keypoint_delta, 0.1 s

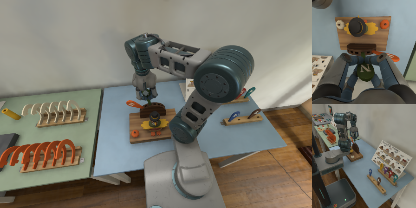R -43 501 414, 7 100 2, -80 4 60, 11, tips 0 -15 156, 15 0 156, 0 16 157, -16 0 156. Base. Head -7 54. Camera 742, 0 81 59, 100 0 0

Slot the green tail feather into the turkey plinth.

R502506499490501509508500495t500509496i488499494m499487494r513499493 B500500500
